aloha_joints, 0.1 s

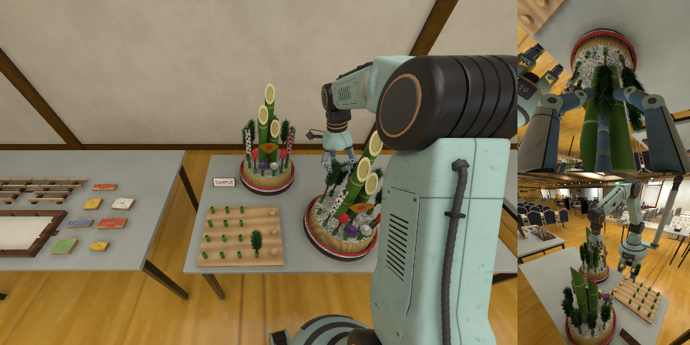R joints 11 28 86 -13 70 66, 484 -149 326, -19 -19 -96, 33 -94 12, 34, tips 0 -25 146, 21 12 146, -22 12 146. Torso joints 305. Base. Camera 49 197 817, 67 -11 -73, -16 -99 0
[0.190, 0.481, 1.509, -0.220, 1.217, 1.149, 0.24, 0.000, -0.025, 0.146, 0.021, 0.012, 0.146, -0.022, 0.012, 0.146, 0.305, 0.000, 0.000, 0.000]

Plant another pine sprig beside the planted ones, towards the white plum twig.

[0.189, 0.487, 1.515, -0.220, 1.206, 1.154, 0.13, 0.000, -0.018, 0.143, 0.012, 0.008, 0.142, -0.012, 0.007, 0.142, 0.305, 0.000, 0.000, 0.000]
